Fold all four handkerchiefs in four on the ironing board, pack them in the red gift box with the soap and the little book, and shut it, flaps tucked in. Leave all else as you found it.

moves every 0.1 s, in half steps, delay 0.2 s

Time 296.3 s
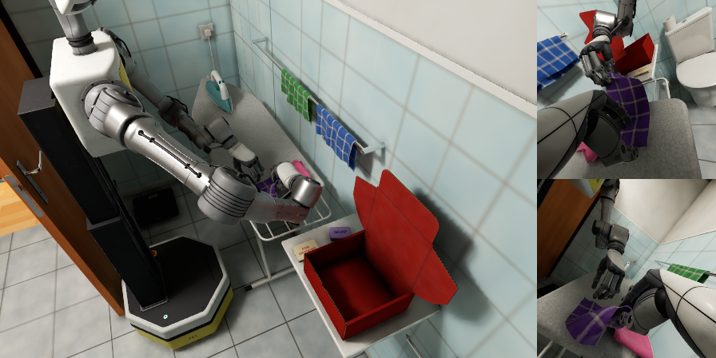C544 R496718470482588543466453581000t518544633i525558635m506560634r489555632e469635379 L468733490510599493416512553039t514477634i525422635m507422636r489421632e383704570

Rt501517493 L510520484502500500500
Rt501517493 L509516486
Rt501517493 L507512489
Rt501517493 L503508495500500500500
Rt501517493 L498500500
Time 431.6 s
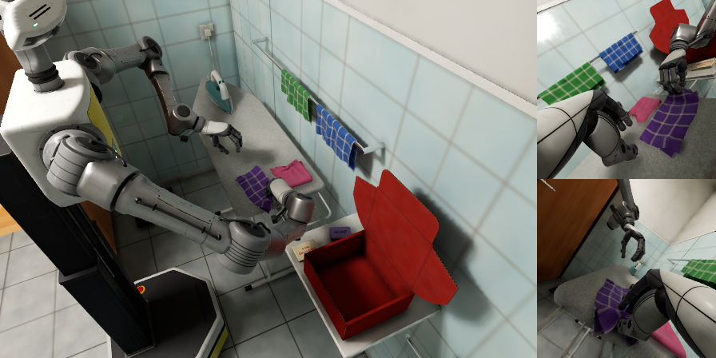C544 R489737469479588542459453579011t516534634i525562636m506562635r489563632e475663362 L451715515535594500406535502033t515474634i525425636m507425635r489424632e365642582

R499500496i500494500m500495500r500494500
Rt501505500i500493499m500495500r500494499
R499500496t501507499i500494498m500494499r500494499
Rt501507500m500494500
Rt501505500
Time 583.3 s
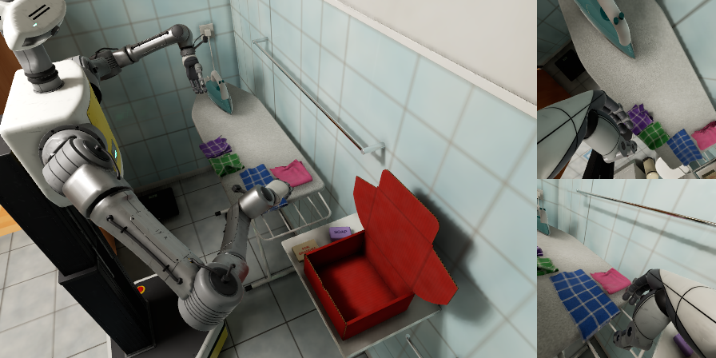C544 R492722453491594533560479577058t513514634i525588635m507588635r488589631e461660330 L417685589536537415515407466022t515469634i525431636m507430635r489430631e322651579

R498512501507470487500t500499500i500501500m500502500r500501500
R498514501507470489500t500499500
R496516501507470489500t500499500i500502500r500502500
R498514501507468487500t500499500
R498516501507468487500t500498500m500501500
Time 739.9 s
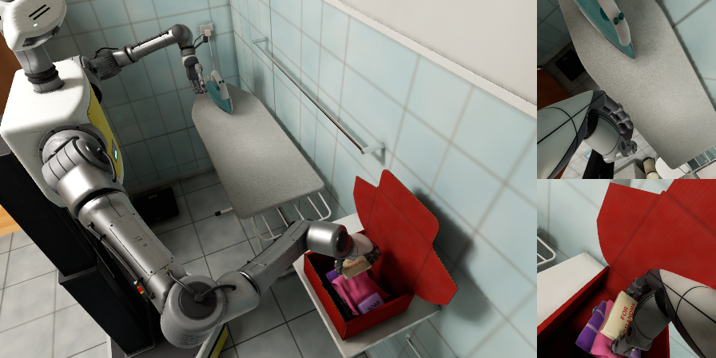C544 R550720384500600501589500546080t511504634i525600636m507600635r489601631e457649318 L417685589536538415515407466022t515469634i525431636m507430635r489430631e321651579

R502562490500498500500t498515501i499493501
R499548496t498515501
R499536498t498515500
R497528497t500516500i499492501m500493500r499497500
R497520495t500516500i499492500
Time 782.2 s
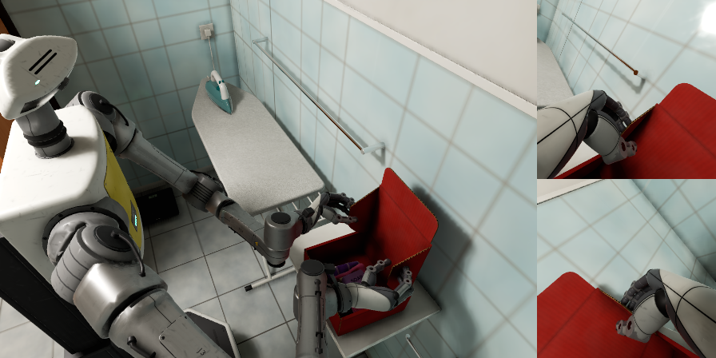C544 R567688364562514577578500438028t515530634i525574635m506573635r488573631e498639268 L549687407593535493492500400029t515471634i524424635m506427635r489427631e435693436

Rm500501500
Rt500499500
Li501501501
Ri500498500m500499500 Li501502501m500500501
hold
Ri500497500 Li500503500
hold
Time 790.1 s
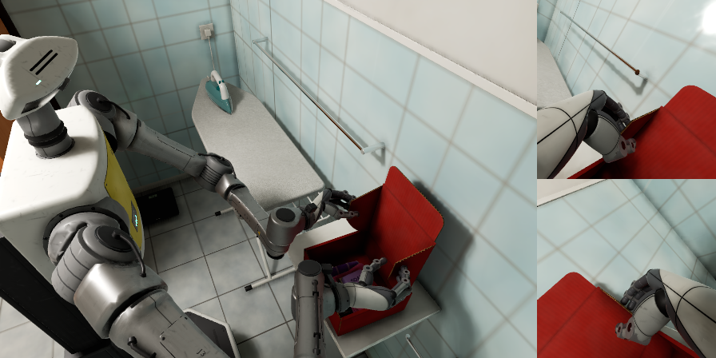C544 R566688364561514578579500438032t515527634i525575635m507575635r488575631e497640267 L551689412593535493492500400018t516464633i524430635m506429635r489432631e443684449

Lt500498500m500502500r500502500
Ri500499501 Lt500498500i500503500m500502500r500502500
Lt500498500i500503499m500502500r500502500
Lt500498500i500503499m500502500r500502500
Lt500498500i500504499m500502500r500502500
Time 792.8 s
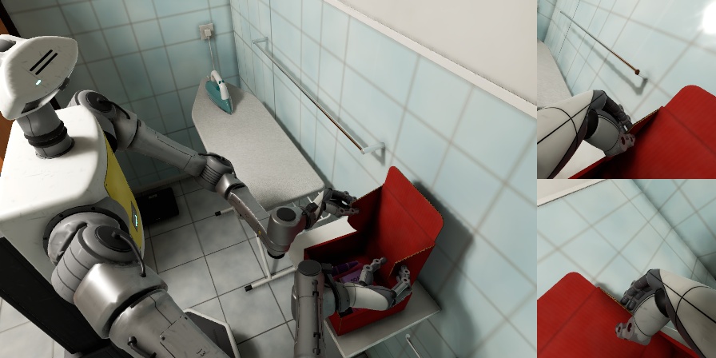C544 R565688364561514578579500438032t515527634i525575635m507575635r488575631e497640267 L551689412593535493492500400003t517457633i525437635m506438635r489442631e443684449

Ri500499500 Lt500497499
Lt500497499i500505499m500501500
Lt500497499
Lt500496499
Lt500496499r500501500
Lt500495498m500501499
Ri500498500 Lt500495498i499506498m500502499
R497502497 L497500495t500495498
R495502497 L495502495t500495498
R489504493 L489504493t500494498
R485508492 L486506491t500494498
R483510492 L484508490t500494498
R481512492 L484510490t500494498
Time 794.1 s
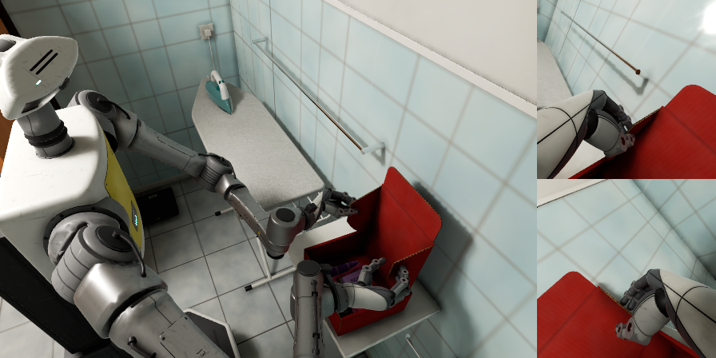C544 R564689364561514578579500438031t515527634i525574635m507575635r488575631e497640267 L550690411593535493492500400003t517457633i525437635m506439635r489443631e442685449

R481514492i499500500 L482512490t500494498
R481516492 L482514490
R483514492 L484514490
R483514492 L484514490
R483516492 L484514490
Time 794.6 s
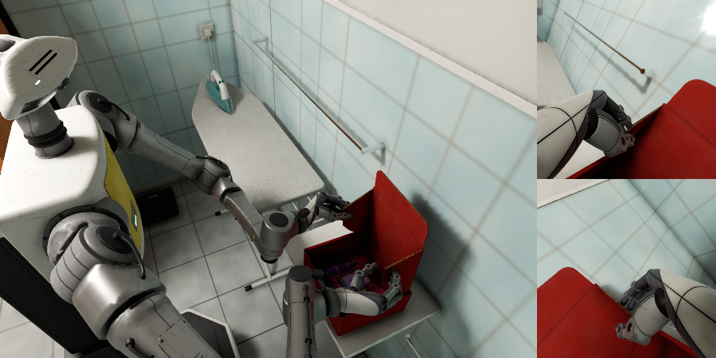C544 R560692363561514578579500438032t515527634i524575635m507575635r488575631e495642266 L546692410594534493492500400003t517457633i525437635m506439635r489443631e440688449

R483518492i500499500 L486516491
R483516492 L486516491e496502507
R485518492i501499500 L486516491
R485518492 L486518491
R485518492 L488518491
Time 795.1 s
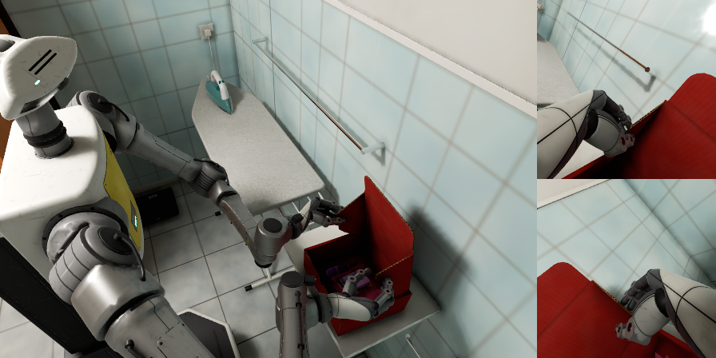C544 R555696361561514578579500438032t515527634i525575636m507575635r488575631e493645265 L541696408594534493492500400003t517457633i525437635m506439635r489443631e437690449

R487518495 L488518491
R489518495 L490516491
R491514496 L492514492
R493510494 L495510495
Ri499499499 L497508495
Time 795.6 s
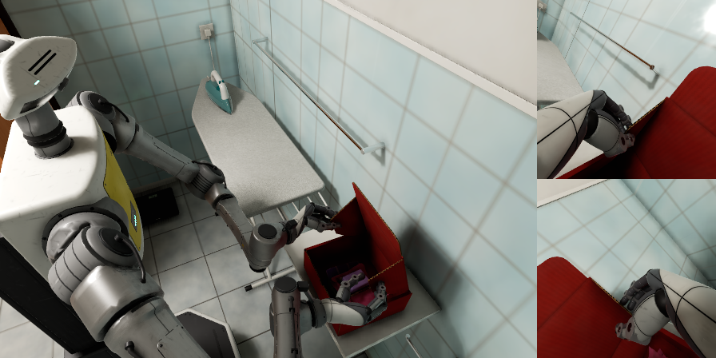C544 R552700360561514578579500438032t515527634i525575636m507575635r488575631e492648264 L538699407594534493492500400003t517457633i525437635m506439635r489443631e435692448

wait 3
R499502498i500499500
hold
hold
R497504497 L499504496
R495508495i500498500 L497508495e492506500
R491514494 L493514494e485512494
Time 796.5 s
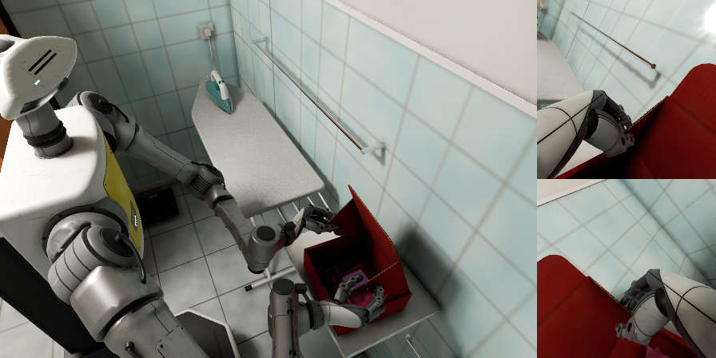C544 R552701360561514578579500438032t515527634i525575635m507575635r488575631e491649264 L538700407594534493492500400003t517457633i525437635m506439635r489443631e435693448

R489518493 L490518491e483514494
R489520493 L490520491e486512497
R489520493 L490520491e489508502
R489520493i500499500 L491522494e493504504
R491522494 L491522494
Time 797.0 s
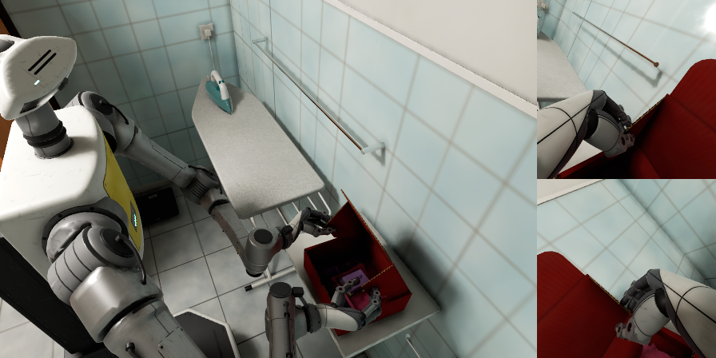C544 R549705359561514578579500438031t515527634i525574635m507575635r488575631e490652264 L535704406594534493492500400003t517457633i525437635m506439635r489443631e430696446

R491524494 L492522492
R491524494e506516518 L492522492
R491522496 L492522492
R493520496i499499500 L493520494
R495518497 L495516495
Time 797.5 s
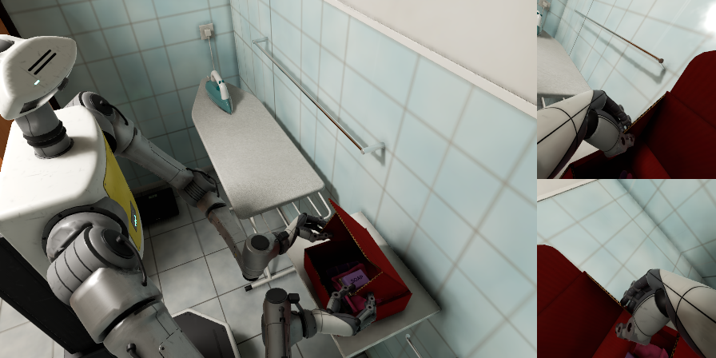C544 R547710358561514578579500438031t515527634i525574635m507575635r488575631e489655265 L533709405594534493492500400002t517457633i525437635m506439634r489443631e428698445

R497512495 L497512495e494506501
hold
Lt500494498i499507498m500500501
L501502496
R499502498i501500500
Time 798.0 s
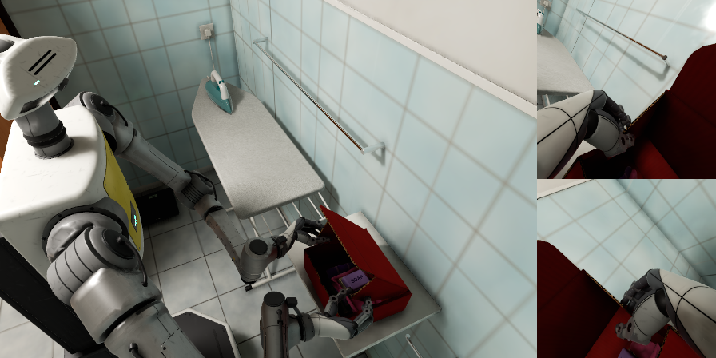C544 R546713358561514578579500438031t515527634i524574635m507575635r488575631e489656265 L532711405594534493492500400003t517457633i525437635m506439635r489443631e426699444

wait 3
R495500495
R488500489500498500500i500501500m500501500r501501500 Lt500494499m500501499
R478498480500494500500
R467496474500492500500t500499500i500501500m500501500r500502500
R457494463500490500500m500501500
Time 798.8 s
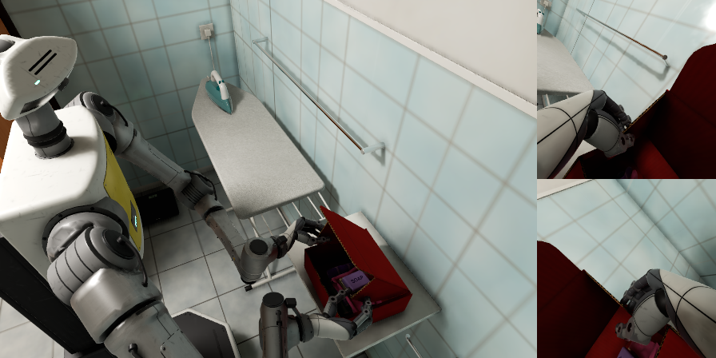C544 R544713356560514579580500440033t515527634i525576636m507575635r489575631e487655263 L532711405594535493492500400002t517456633i525437635m506439635r489443631e426699444

R457492457500488500500t500498500i500501500m500502500r500502500
R469488456500484500500
R490484457500478500500t500498500
R514476450500472500500t500498500i500501500m500501500r500501500e496432472
R532466444500468500500m500501500r500501500e496420472
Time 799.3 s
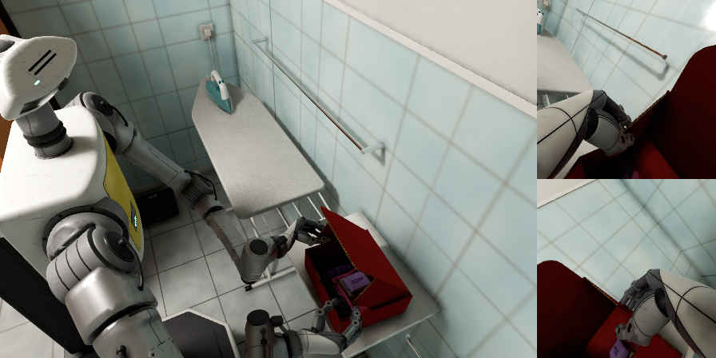C544 R536710348551515585586500449036t514525634i525577636m507577635r489578632e482645253 L532711405594535493492500400002t518456633i525437635m506439635r489443631e426699444

R543460440498464500500t500498500i500502500m500502500r500502500e492418473
R545456439498464500500
R546454443498464500500t500498500i500502500m500503500r500503500
R543454455498466500500m500501500r500501500
R535454471495468497500t500498500i500502500m500502500r500502500
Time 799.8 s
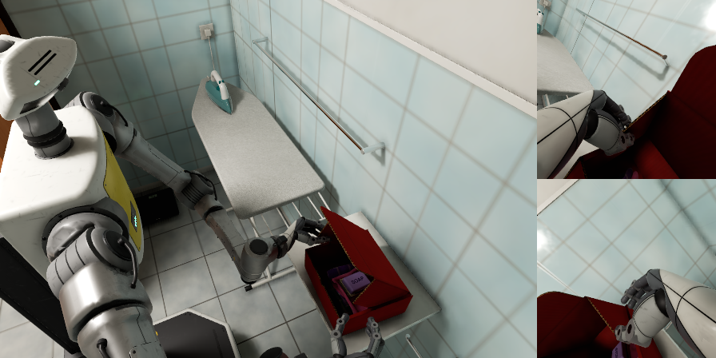C544 R544700335522516596597500477041t514522634i525579636m507579635r489580632e477625245 L532711405594535493492500400002t518456633i525437635m506439635r489443631e426699444

R527456488492470492500
R521458499489474485500
R517458506486476480500
R514456509485476478500
R511456513485476478500
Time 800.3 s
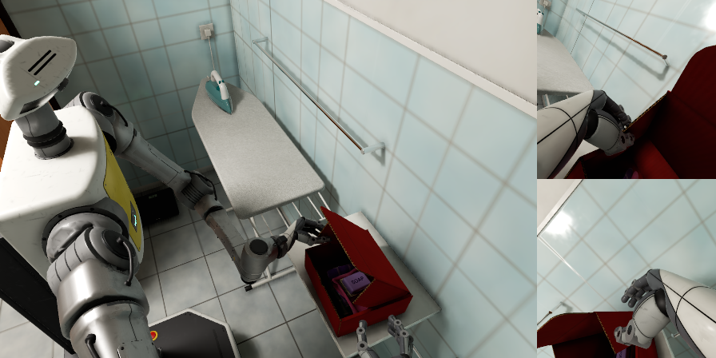C544 R550689331496523597600492506045t514520634i525582636m507582635r489582632e477618245 L532711405594535493492500400002t518456633i525437635m506439635r489443631e426699444

R511458515485478478500
R510458519485478478500
R508460518485478478500
R507460522487476478500
R507460522487476478500
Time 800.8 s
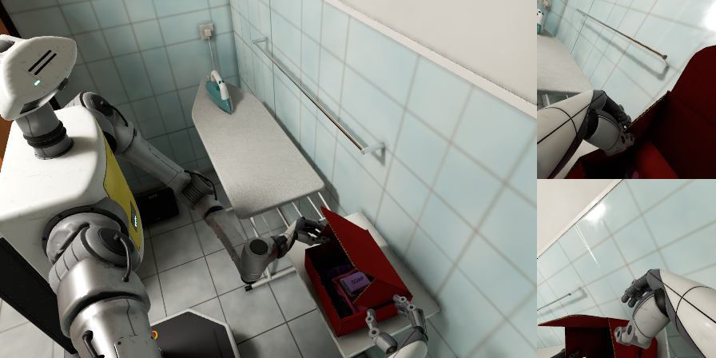C544 R553678336482540590592475529045t514520634i525582636m507582635r489582632e479613246 L532711405594535493492500400002t518456633i525437635m506439635r489443631e426699444

R505462524485478478500
R502464525485482478500
R502466527482488479500
R499466531480498479500
R493464537478510480500
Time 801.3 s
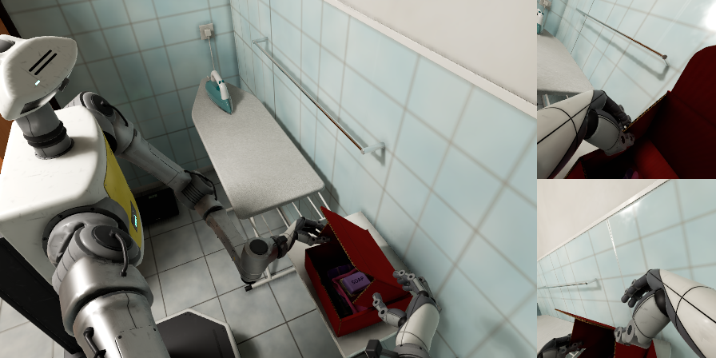C544 R555668343476556579579464550045t514520634i525582636m507582635r489582632e481609248 L532711405594535493492500400002t518456633i525437635m506439635r489443631e426699444

R488464544478516480500
R482466549476518480500
R480474549477516482500
R480480543480514487500
R483484539483514486500
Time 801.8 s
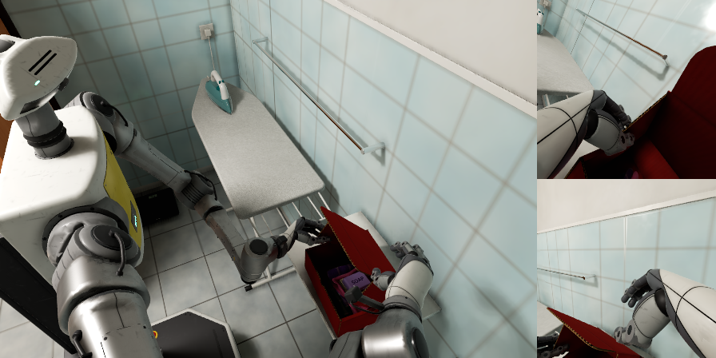C544 R553659356496576565577461550045t514520634i525582636m507582635r489582632e477609246 L532711405594535493492500400002t518456633i525437635m506439635r489443631e426699444

R485482548480514481500
R484484558478516480500t500499500
R483488564475518482500
R481496565475520482500t500499500i500501500m500501500r500501500
R482506568475518484500t500499500
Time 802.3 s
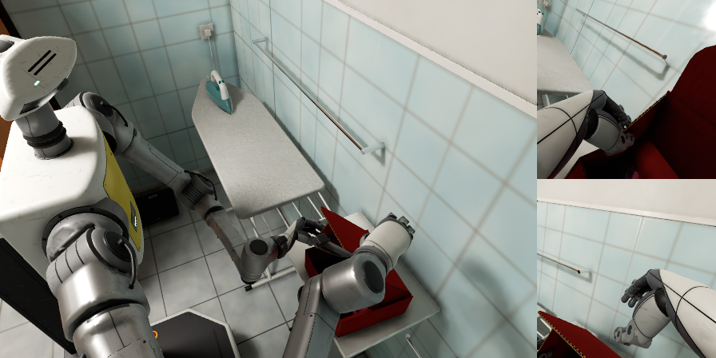C544 R550655370517586548578459547046t514520634i525582636m507582635r489582632e484626250 L532711404594535493492500400002t518456633i525437635m506439635r489443631e426699444

R483512566475518486500t500499500i500501500m500501500r500502500
R484516560475518486500t500499500m500501500
R482520549478514487500
R484524535485510492500
R485530519491506496500
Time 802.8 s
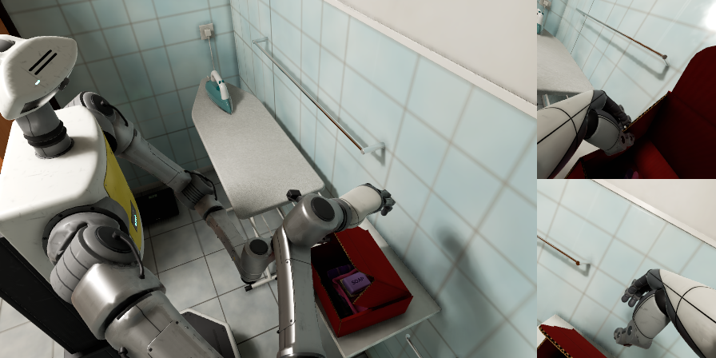C544 R547657385534590527580458543048t513519634i525583636m507583636r489584632e500640272 L532711405594535493492500400002t518456633i525437635m506439635r489443631e426699444

R486536507e514526538
R485536501
R490526498
R494518499
R497508497
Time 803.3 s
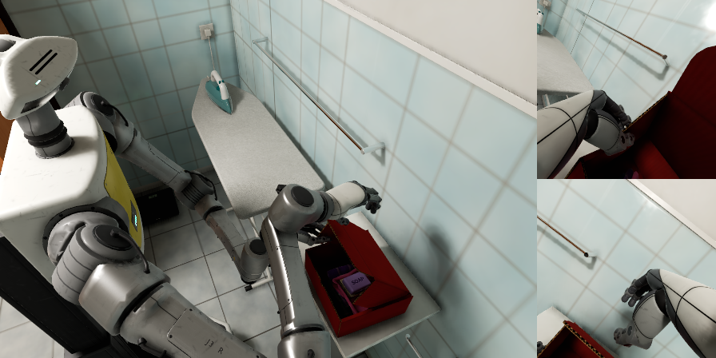C544 R543666389537591520580458543048t513519634i525583636m507583636r489584632e502646278 L532711404594535493492500400002t518456633i525437635m506439635r489443631e426699444

hold
hold
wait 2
R495502495500502500500
R491504494500504500500
R485506492500506500500
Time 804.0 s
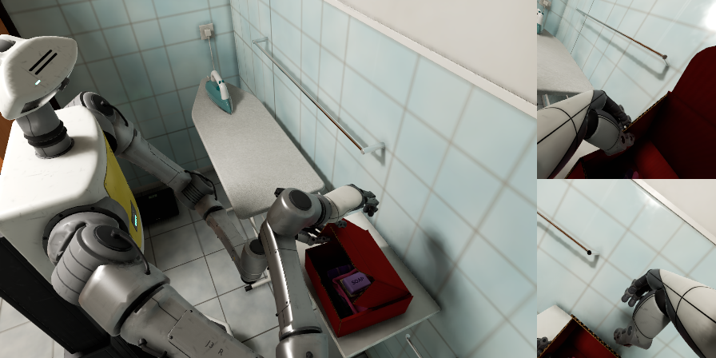C544 R543667389537591520580458543048t513519634i525583636m507583636r489584632e502647278 L532711405594535493492500400002t518456633i525437635m506439635r489443631e426699444

R481508492500508500500
R479512491500506500500
R479518491
R482520490
R483522492 Lt501493498i499507498m500502500r500501500
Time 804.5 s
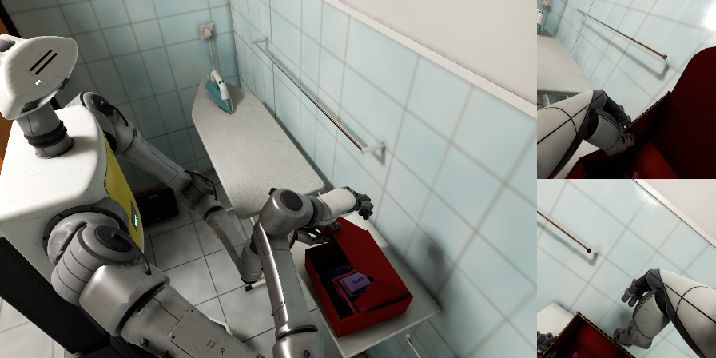C544 R539669388538591518582458539048t513519634i525583636m507583636r489584632e501650279 L532712405594535493492500400002t518456633i525438635m506439635r489443631e426699444

R485524492t500497501
R487528493
R491528494t499495501e499516512 Lt501491497r500501500
R495530495t499493501e499516512
R497530495t499492500e498518510 Lm500503499r500501500
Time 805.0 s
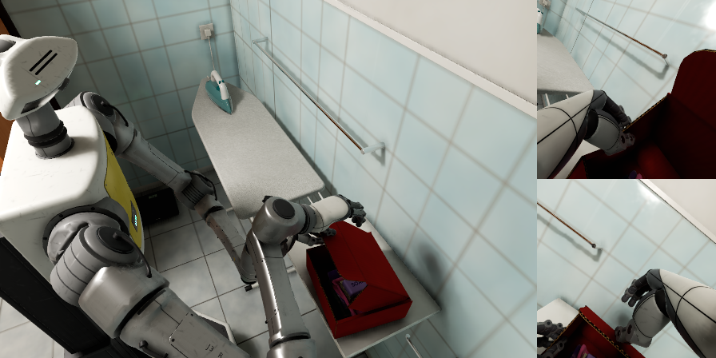C544 R536674387538591518582458539045t514522634i525583636m507583636r489584632e499654278 L532712404593535492492500400001t517457634i525440635m506440635r489443631e426699444

R497530497e499520514
R499524496t499492500e501516515
R499518496t499492500e503512515 Li499504499m500501499r500502499
R499512496t499491501
hold
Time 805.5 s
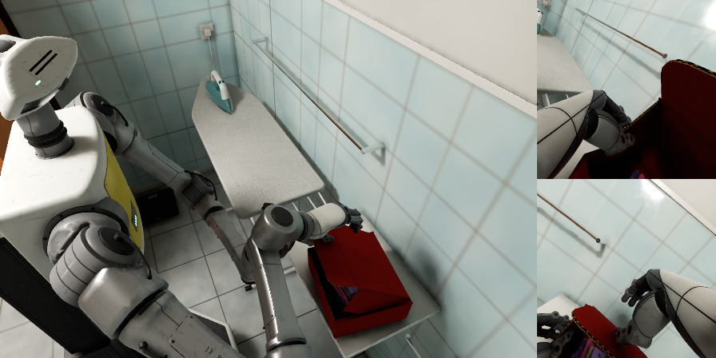C544 R535679386538591518582458539046t514521634i525583636m507583636r489584632e497657277 L532712404593535493492500400000t517457634i524441635m506441635r489444632e426699444

Rt498490501
hold
Lt502489496i500503499
Rt498491500
hold
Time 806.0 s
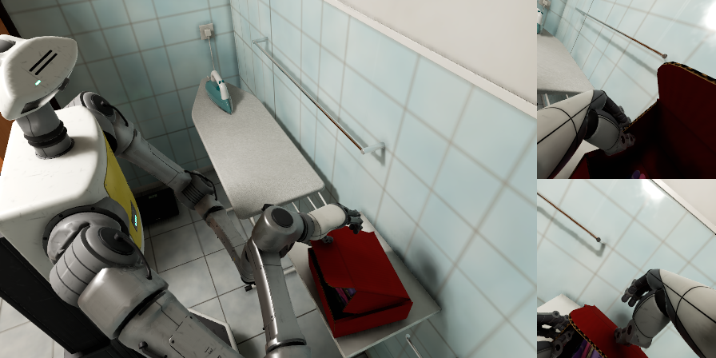C544 R535680387538591518582458539048t513519634i525583636m507583636r489584632e497657277 L532712404593535493492500400000t517458634i524441635m506441634r489444631e426699444

R499504496t498490500
R499502496 Lm500500501
R499496496500502498500
R499488496
R501482496t499493500
R501478496 Lt502489496
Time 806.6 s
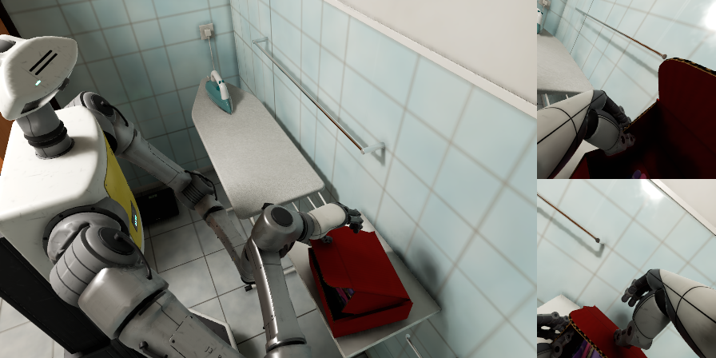C544 R536678387538591518582458538053t512514634i525583636m507583636r489584632e498656278 L532711404594535493492500400000t517457634i524441635m507441635r489444631e426699444

R505476497t500498500 Lr500501500
R506476499t500500501
R510476500t500501500
R512476501t500502500
R514478501t501505500e519482523
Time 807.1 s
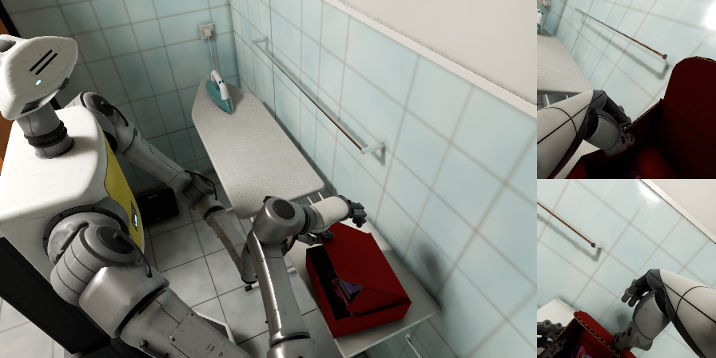C544 R538671387539591518582458538054t512513634i525583636m507583636r489584632e500653279 L532711405593535493492500400000t517457634i525440635m507441635r489444632e426699444

R516482502t501505500
R520484503
R520486503
R512486501503500497500
R505484497503502495500
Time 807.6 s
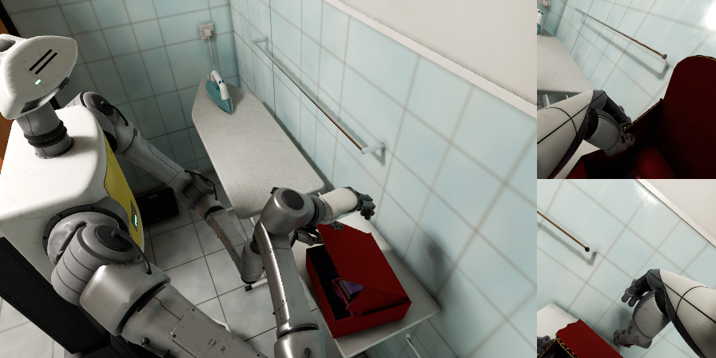C544 R543667389539590518582457538049t513518634i525583636m507583636r489584632e502649280 L532711405593535493492500400000t517457634i525440635m507441635r489444632e426699444

R500482490504504493500
R501480488504506491500
R500480484504506491500
R500480482502506492500
R500480482502504492500
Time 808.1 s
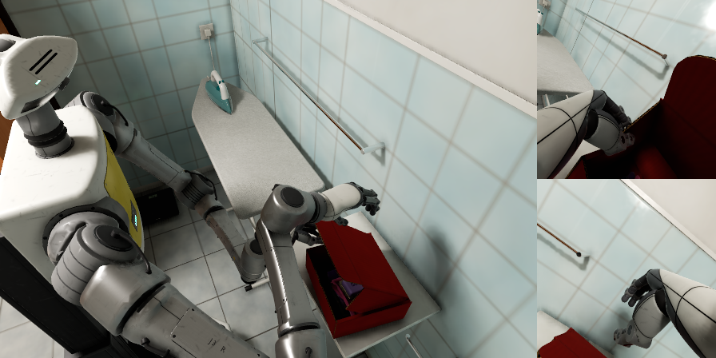C544 R544662387545587519580451534049t513518634i525583636m507583636r489584632e502649280 L532711405593535493492500400000t517457634i525440635m507441635r489444632e426699444

R500482484504504493500
R499488485
R498492489500502498500
hold
R499500496
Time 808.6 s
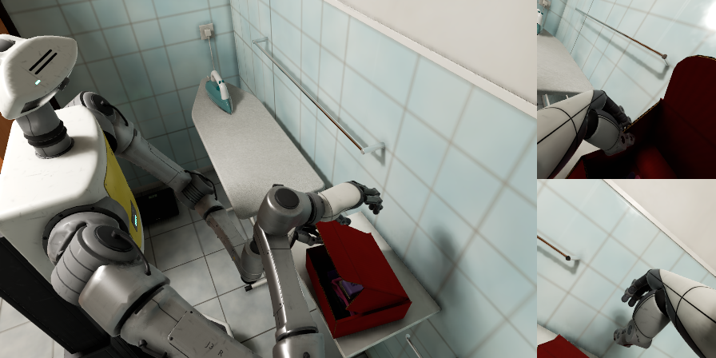C544 R544658384550585519579447530049t513518634i525583636m507583636r489584632e501648278 L532711404593535493492500400000t517457634i525440635m507441635r489444632e426699444

hold
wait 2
R497498493500502498500e509498512 L499498498500500502500
R496494491503502497500 L500494498
R495488486504504493500 L500490498499500506500
R493484484504506491500 L502486499498500508500
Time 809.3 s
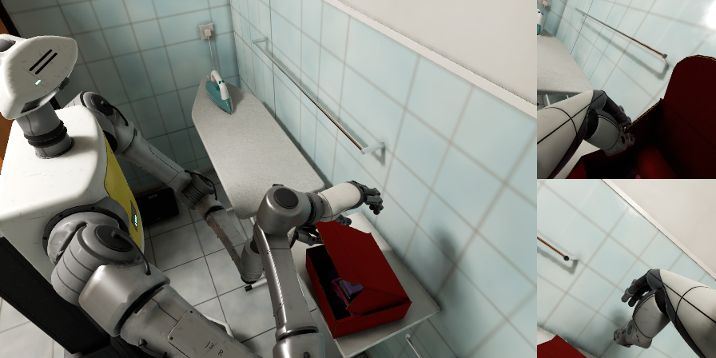C544 R544657384551584519579446529049t513518634i525583636m507583636r489584632e501647277 L533711405593536493492500400000t517457634i525440635m507441635r489444632e427699444

R493484484503508488500 L505484497498502510500
R495486485503508486500 L504484499498502510500
R497490487505508487500 L504484499497500512500
R496492489505508489500 L507482497497500512500
R496496491502506490500 L509480498497500512500
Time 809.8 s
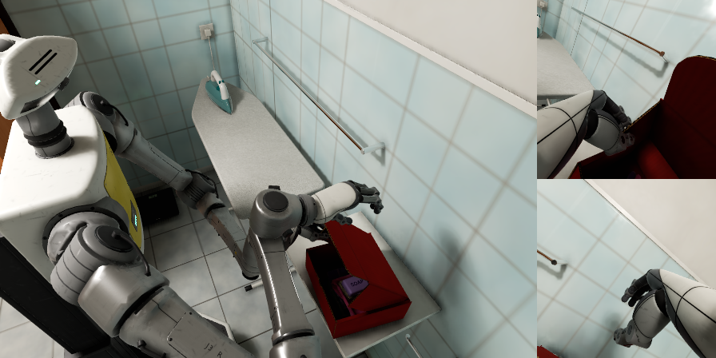C544 R544653380561577518574437522049t513518634i525583636m507584636r489584632e500650277 L534708405589545491492497400000t517457634i525440635m507441636r489444632e428698443

R497500495501504494500 L508482500497500512500
L508482500497500512500
L509480498495500513500
R499500496 L510480500497500514500
L510482500497500512500
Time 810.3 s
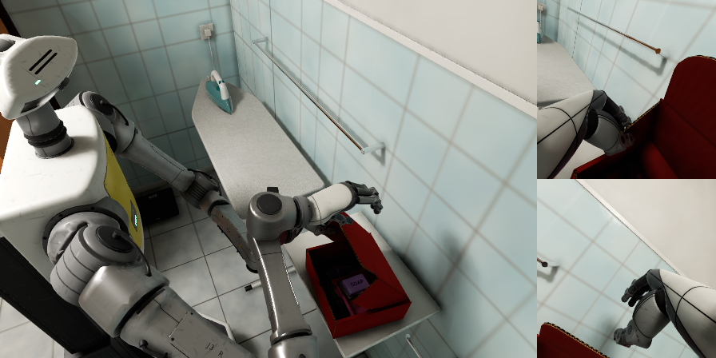C544 R543652380565574517572433519049t513518634i525583636m507584636r489584632e500652278 L536703406583554490493492401000t517457634i525440635m507441636r489444632e432696441

L507486497498500510500e519484505
L505490497499500506500
L500494498500500502500
hold
hold
